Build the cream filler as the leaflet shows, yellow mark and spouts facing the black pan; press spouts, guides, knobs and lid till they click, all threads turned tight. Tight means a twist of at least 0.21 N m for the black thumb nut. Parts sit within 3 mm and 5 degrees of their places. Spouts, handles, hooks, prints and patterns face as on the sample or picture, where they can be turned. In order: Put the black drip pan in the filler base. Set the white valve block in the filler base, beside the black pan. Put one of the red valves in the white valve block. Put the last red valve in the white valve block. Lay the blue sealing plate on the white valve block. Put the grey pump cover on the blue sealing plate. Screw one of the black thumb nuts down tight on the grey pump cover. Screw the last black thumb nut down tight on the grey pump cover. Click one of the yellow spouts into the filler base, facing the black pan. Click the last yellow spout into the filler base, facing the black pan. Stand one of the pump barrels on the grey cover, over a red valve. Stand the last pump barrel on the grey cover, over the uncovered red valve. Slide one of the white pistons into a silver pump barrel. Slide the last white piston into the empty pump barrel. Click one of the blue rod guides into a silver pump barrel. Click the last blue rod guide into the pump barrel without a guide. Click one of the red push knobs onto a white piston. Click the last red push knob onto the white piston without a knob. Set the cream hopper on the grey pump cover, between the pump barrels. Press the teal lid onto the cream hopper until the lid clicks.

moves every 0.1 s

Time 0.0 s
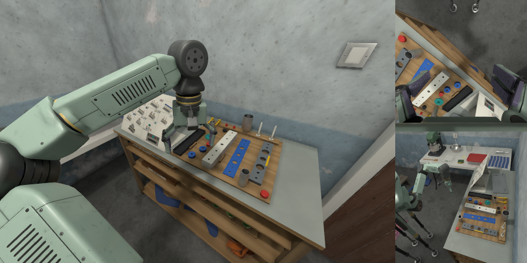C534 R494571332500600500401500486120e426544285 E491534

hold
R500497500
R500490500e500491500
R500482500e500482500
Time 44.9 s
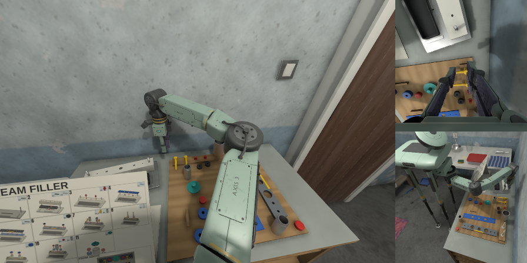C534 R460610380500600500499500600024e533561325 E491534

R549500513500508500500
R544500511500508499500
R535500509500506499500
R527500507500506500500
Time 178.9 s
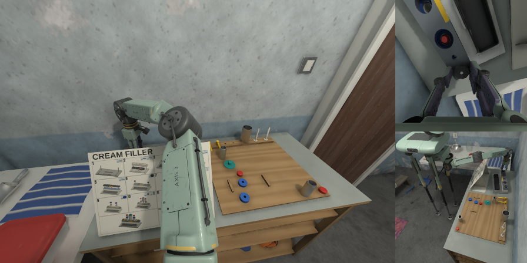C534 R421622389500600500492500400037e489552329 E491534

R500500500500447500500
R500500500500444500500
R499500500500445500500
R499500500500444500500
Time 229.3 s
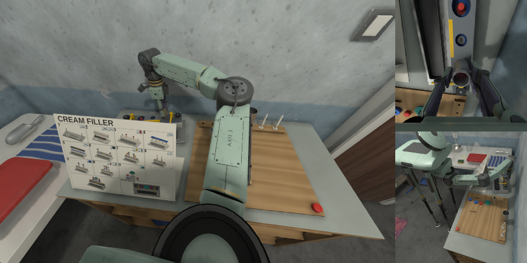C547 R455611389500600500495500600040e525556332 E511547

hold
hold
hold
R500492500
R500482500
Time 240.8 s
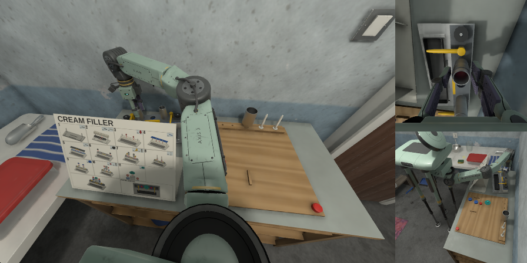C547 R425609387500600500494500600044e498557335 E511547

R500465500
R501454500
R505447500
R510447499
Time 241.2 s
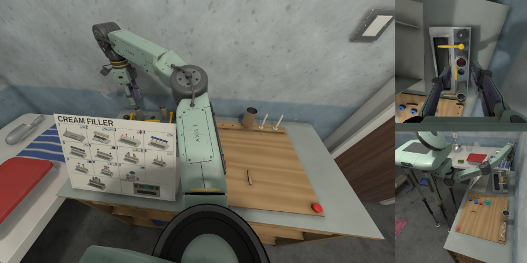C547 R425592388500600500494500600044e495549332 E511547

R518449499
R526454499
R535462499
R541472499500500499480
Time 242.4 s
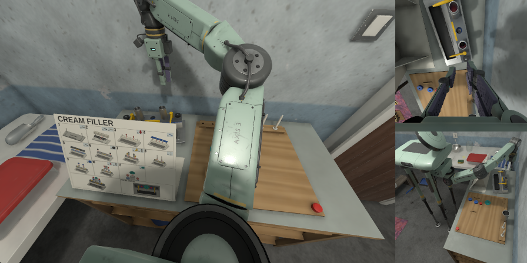C547 R467568385500600500522500598024e524536324 E511547

R542508499500510500500
R550509499500510500500
R553509498500510500500
R554510498499510500500
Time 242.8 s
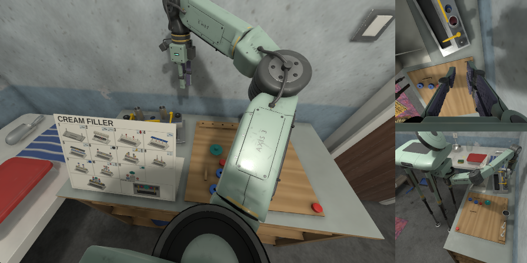C547 R489572385500600501537500593024e541537317 E511547

R555510498499510500500
R554510498500510500500
R553509498500510499500
R555510497500511499500
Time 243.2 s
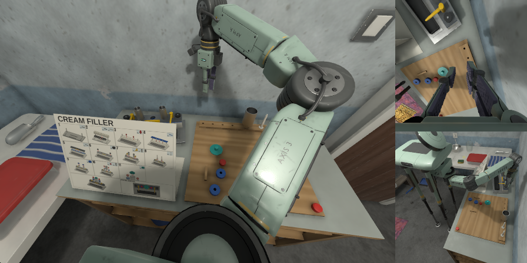C547 R513576384500600500551500586024e555539309 E511547

R553510497500511500500e524502480
R554510498499511500500
R553509498499510500500
R553510498500510500500
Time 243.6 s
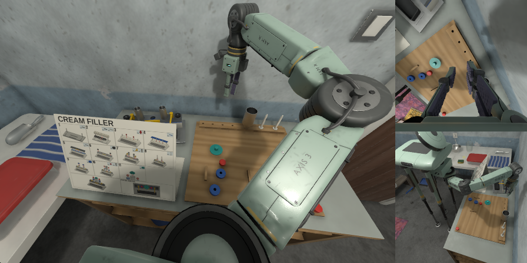C547 R534580383499600500563501578024e565541301 E511547

R554510498500510499500
R554510498500510499500
R553510498500510500500
R555510498500511500500
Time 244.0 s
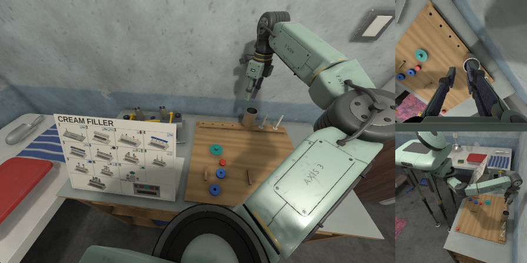C547 R561585381499600500575501566024e571544295 E511547

R554509498500511499500
R554510498500511499500
R554510498500511499500
R554510498500510499500
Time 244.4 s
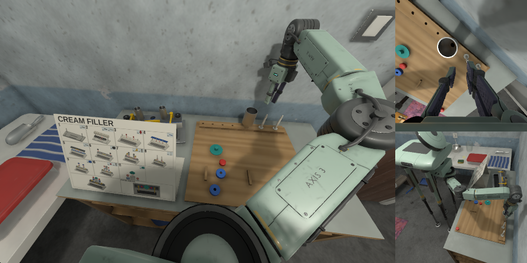C547 R581588380499600500584501554024e574548293 E511547

R548509498500509499500
R541507499501508499500
R528505499501507499500
R517505500500506500500
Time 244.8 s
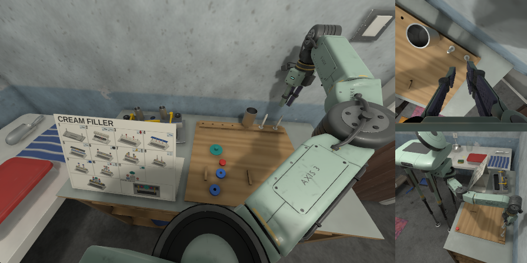C547 R600592379499600500591500542024e574551295 E511547

R515512500
R516520500500501499500
R512521500
R504514500
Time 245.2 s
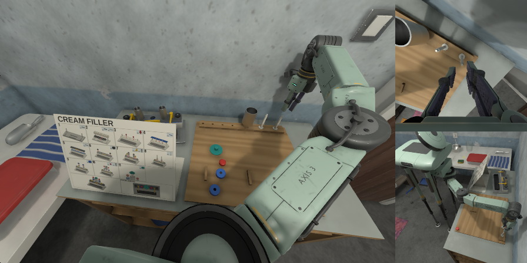C547 R605599379500600500592500540024e574555296 E511547

R500507500
hold
hold
hold
R500505500
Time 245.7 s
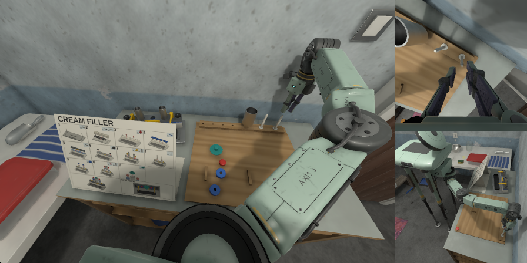C547 R605601379500600500592500540024e575555296 E511547

R501511501
R502519501
R501523501
R501524500
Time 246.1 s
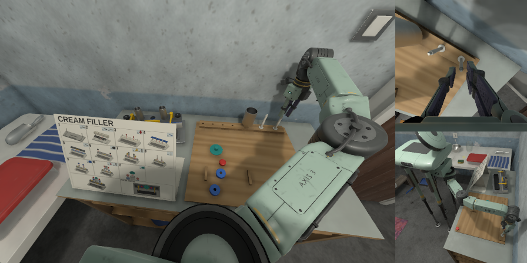C547 R606609380500600500592500540024e576559295 E511547

R500521499
R500516500
R500510500
hold
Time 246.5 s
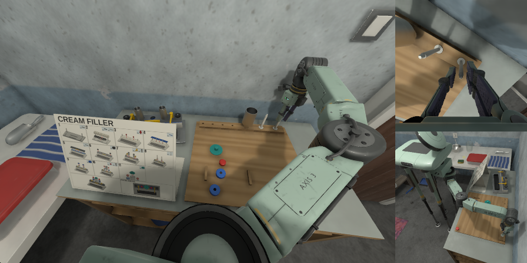C547 R606615380500600500592500540024e578562294 E511547

R500501500
hold
R500500500500500500484
hold
R500500500
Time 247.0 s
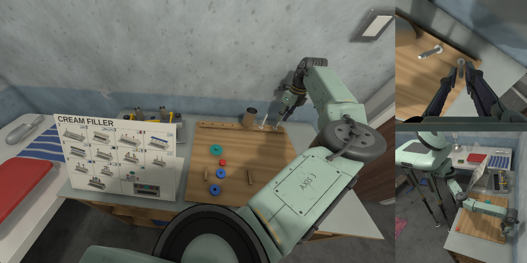C547 R606615380500600500592500540019e578562294 E511547

hold
hold
hold
hold
hold
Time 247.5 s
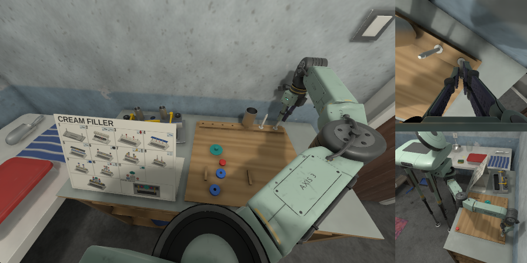C547 R606615380500600500592500540007e578562294 E511547

R500492500
R500482500
R498467500
R495456500
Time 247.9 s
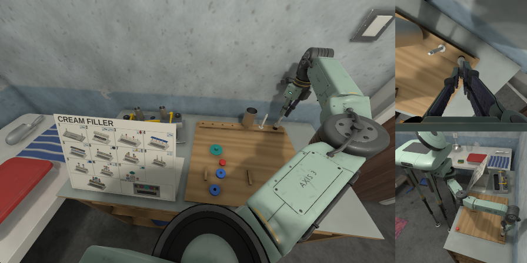C547 R605605380500600500592500540007e577559295 E511547

R489451501
R482451501
R473456502
R467462502
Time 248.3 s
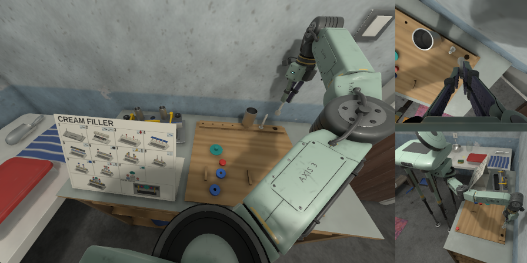C547 R596585380500600500592500540007e572549297 E511547

R464472502
R467482502
R474491502500497501500
R480494501500493501500
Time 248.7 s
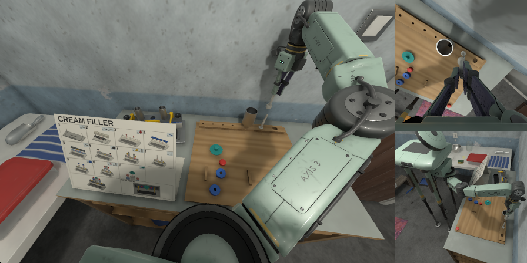C547 R583578381500600500590500543007e570543296 E511547

R480496501500488500500
R476496501500485500500
R477497501500485501500
R479499501500488501500
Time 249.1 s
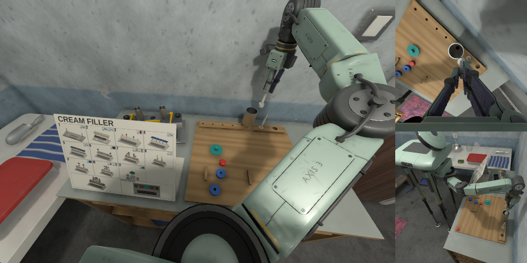C547 R574576382500600500579500561007e570542295 E511547

R472500502500490500500
R463499502500490500500
R454497503500489500500
R450497503500489500500
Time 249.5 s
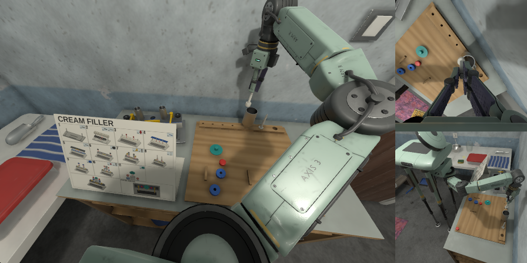C547 R559576383500600500570499571007e568541296 E511547

R446498503499488501500
R447498503499488501500
R446498504500487500500
R446498503500487500500
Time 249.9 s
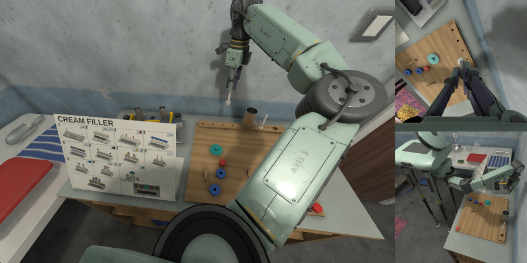C547 R533575384501600500554500584007e563540302 E511547

R447498503500488501500
R447498503500488501500
R448499503500488500500
R446498503500487500500
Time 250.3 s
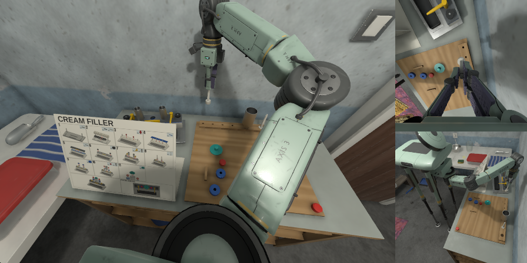C547 R512574385500600500539500592007e554539310 E511547

R447498503500487501500
R447498503500488501500
R447499503500488500500
R446498503501488500500
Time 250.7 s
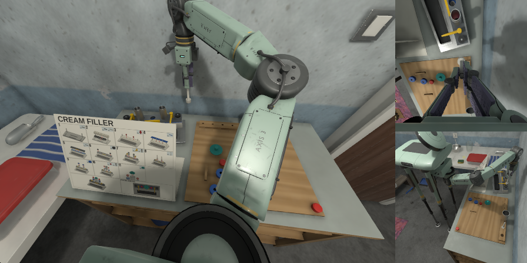C547 R489573387500600499521501598007e541539319 E511547

R446498503501488501500
R449498503500488501500
R455499503500489500500
R462499502501491500500
